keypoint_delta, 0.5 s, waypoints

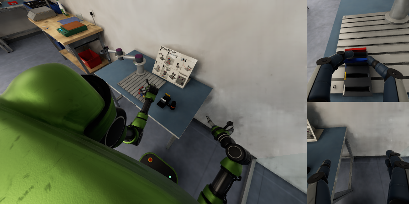R 422 626 248, 49 57 66, 81 0 -59, 126, tips 0 -75 146, 12 74 147, -12 74 147. L -92 750 655, -61 64 47, 70 15 70, 39, tips 0 28 145, 12 -18 144, -12 -38 147. Base. Camera 1628, 0 83 56, 100 0 0

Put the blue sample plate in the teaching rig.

R500500500t500500500i500500500m500500500 L501503500502501503496499496t500502500i500499500m500500500
